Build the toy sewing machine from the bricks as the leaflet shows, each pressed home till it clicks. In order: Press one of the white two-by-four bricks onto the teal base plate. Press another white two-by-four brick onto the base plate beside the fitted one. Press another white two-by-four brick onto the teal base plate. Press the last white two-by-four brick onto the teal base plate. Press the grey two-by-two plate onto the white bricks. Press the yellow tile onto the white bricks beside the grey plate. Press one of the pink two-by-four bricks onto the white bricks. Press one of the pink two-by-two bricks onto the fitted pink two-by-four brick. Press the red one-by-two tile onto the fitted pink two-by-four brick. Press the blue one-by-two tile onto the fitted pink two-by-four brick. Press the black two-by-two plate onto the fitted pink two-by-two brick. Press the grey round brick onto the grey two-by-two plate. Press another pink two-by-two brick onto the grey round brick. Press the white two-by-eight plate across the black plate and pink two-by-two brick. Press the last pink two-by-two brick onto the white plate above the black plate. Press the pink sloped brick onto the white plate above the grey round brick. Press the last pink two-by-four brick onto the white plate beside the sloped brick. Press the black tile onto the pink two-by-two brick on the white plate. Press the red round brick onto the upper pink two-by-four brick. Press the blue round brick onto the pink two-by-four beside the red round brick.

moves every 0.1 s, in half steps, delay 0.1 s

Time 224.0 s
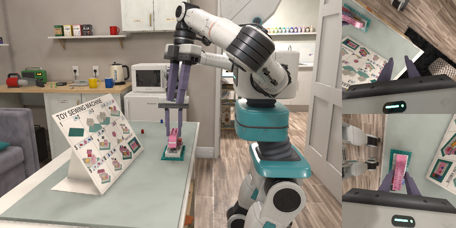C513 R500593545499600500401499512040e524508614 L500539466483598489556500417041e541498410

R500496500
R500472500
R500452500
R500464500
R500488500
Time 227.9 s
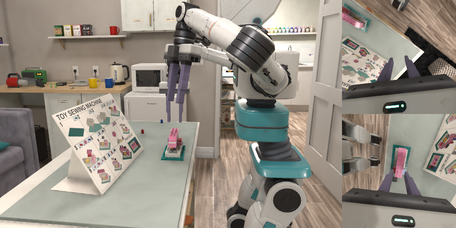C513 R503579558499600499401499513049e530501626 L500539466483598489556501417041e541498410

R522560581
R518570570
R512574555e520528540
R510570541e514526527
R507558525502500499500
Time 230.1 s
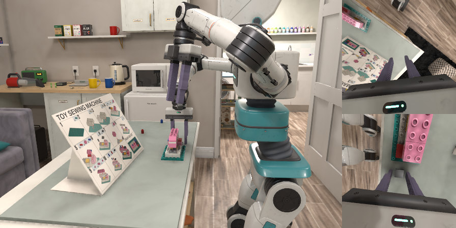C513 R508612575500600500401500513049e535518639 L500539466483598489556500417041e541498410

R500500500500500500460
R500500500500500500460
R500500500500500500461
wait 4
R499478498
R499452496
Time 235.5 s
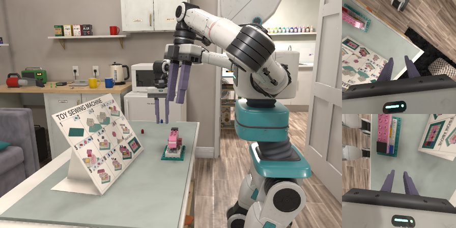C513 R482589585500600499401500512032e534509637 L500539466483598489556501417041e541498410

R439532588
R441534588
R441536588
R442534583
R444532578
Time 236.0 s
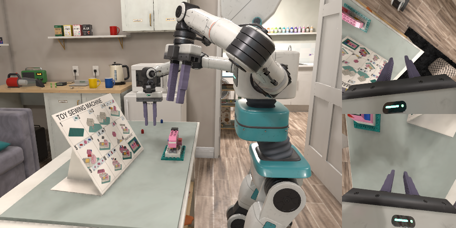C513 R466599609501600499401501512032e534517638 L500539466483598489556501417041e541498410

R453528567
R463524553
R472516537
R482510521
R491506510
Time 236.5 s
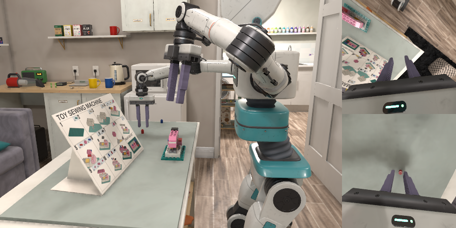C513 R459604620500600500401500512032e531523634 L500539466483598489556500417041e541498410

hold
hold
R500498500
hold
hold
hold
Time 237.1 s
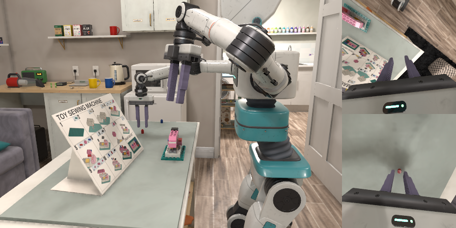C513 R458604620500600500401500512032e531523634 L500539466483598489556500417041e541498410

R498520501
R498538501
R498538501
R500524500
R500512500
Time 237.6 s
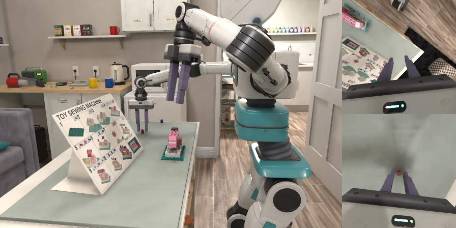C513 R458611620500600500401500512032e530526633 L500539466483598489556500417041e541498410

R500506500
hold
hold
R500500500500500500468
hold
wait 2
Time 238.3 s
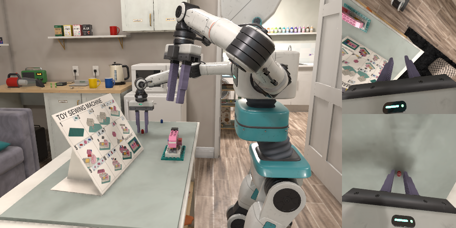C513 R458611620500600500401500512023e530527633 L500539466483598489556500417041e541498410

hold
hold
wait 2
R504478494
R511456482
R523444456
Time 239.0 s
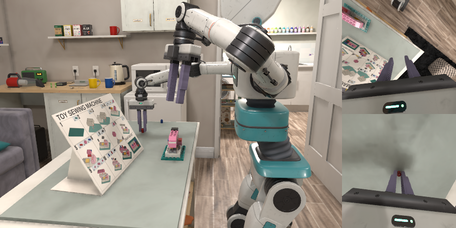C513 R460605617500600500401500512015e531524634 L500539466483598489556500417041e541498410

R538446432
R546448419e510456511
R550452411
R549458409
R549460409
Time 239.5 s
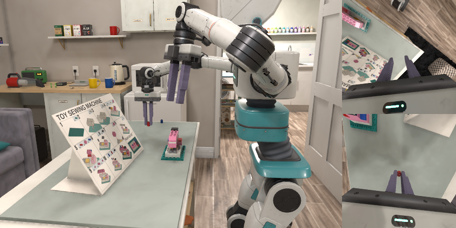C513 R471593597499600500401499512015e534514637 L500539466483598489556500417041e541498410

R551462408
R550464407
R552468406
R550470407
R552474406e484472459
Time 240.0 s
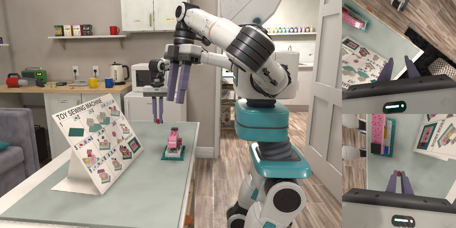C513 R485584572500600500401500512015e531507630 L500539466483598489556500417041e541498410

R552474406
R549482409
R545490417
R534508438
R522522459
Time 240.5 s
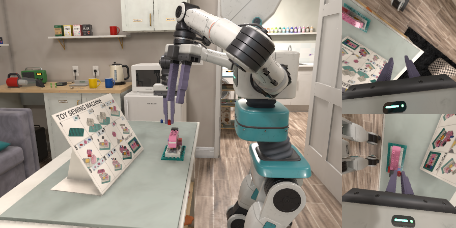C513 R498581548500600500401500512015e526502618 L500539466483598489556500417041e541498410

R510526480
R502520495
R500512500
hold
hold
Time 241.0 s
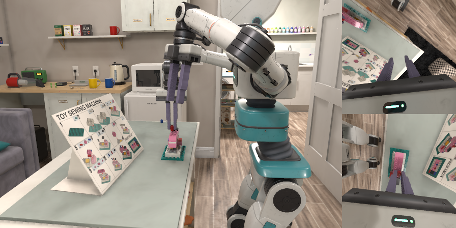C513 R498585547500600500401500512015e525505616 L500539466483598489556500417041e541498410

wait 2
R500502500
R501506502503500501500
R501506502
R500504500
R500506500
R500510500
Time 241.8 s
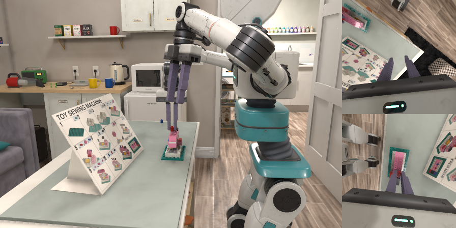C513 R498586547499600501401499512015e525505615 L500539466483598489556500417041e541498410

R500510500
R500512500
hold
hold
R500504500
R500502500
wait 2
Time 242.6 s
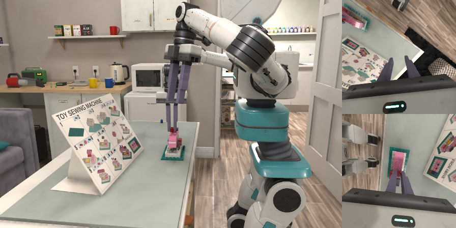C513 R498587547499600501401499512015e524506615 L500539466483598489556500417041e541498410

R500502500500500500510
hold
hold
hold
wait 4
R500486500
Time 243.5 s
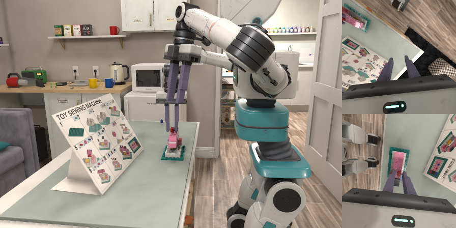C513 R498588547500600501401499512025e524506615 L500539466483598489556500417041e541498410

R500462500
R497454522500500500508
R493466560
R489484591
R487502604e538504580
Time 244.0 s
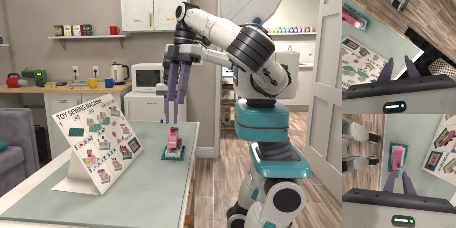C513 R497580561499600501401499512025e529503625 L500539466483598489556501417041e541498410

R486512608e541510577
R487516610e544514572
R487520610e546516567
R488522608e546518560
R488524608e546518554
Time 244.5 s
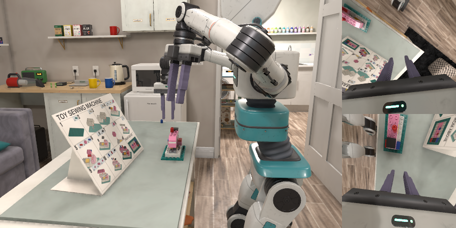C513 R493585591499600500401499512033e542506645 L500539466483598489556501417041e541498410

R486522608e547520550
R486522608500500500500e544518542
R486524608
R486524606
R488526606
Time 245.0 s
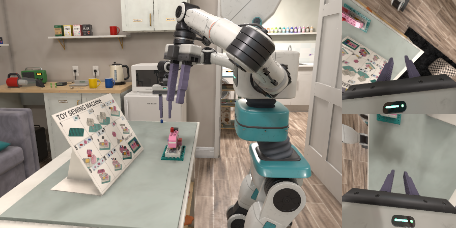C513 R490591620500600500401500512033e554512656 L500539466483598489556501417041e541498410

R486526608
R486524608
R488524606
R488526606e506512506
R487526604e501508502
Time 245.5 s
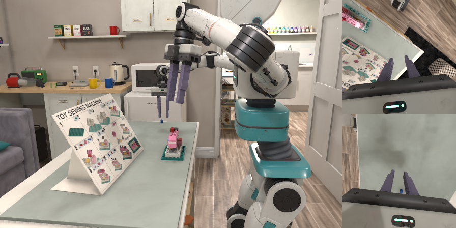C513 R487597646500600500401500512033e559517660 L500539466483598489556501417041e541498410

R486524600
R489524591
R490520575500500500500
R492514556
R495508535
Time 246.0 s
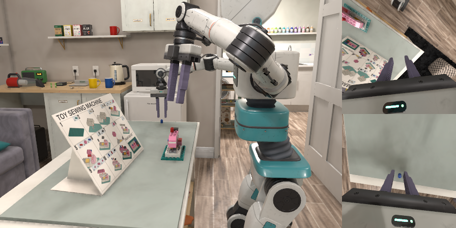C513 R484603669500600499401500512033e557521659 L500539466483598489556500417041e541498410

R496506520
R498502511
hold
hold
hold
hold
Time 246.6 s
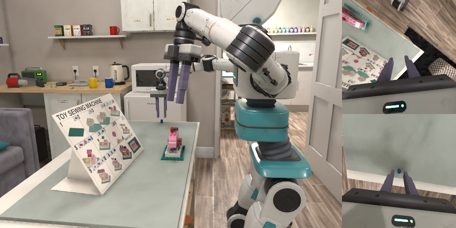C513 R483604672500600500401500512033e556521659 L500539466483598489556500417041e541498410

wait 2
R500520500
R500538500
R500538500
R500524500
R500512500
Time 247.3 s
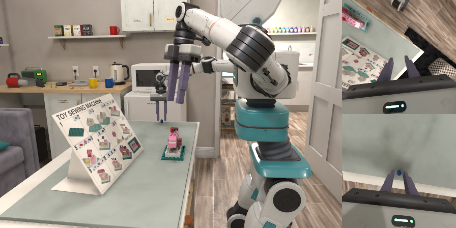C513 R483611672500600500401500512033e555524658 L500539466483598489556500417041e541498410

R500504500
R500502500
R500502500500500500467
hold
hold
